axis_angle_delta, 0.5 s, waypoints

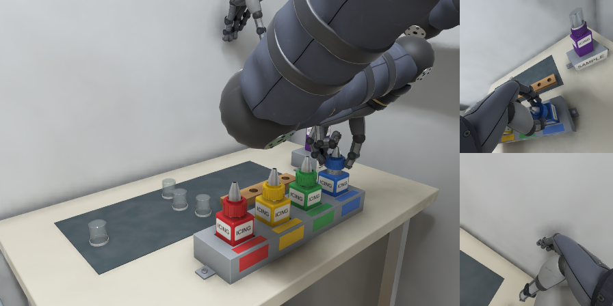R 681 -190 314, 0 0 -100, 100 0 0, 96, tips 15 -12 123, 21 106 124, 4 106 125, -13 107 122, -28 104 102. L 382 -133 108, 0 0 -100, -98 -18 0, 33, tips 15 -22 125, 24 -70 126, 6 -70 126, -10 -40 66, -21 -39 59. Camera 21 504 374, 67 -66 -34, -70 -72 0

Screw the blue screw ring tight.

right position: 0.0 0.0 0.0
left position: 0.0 0.1 0.0; rotation: 0.00 0.00 -1.00 39.5; gripper: 1.6; thumb: 0.1 -1.9 -0.5; index: -0.2 0.9 -0.2; middle: 0.0 0.8 -0.3; ring: 0.0 0.0 -0.3; little: 0.1 -0.1 -0.2
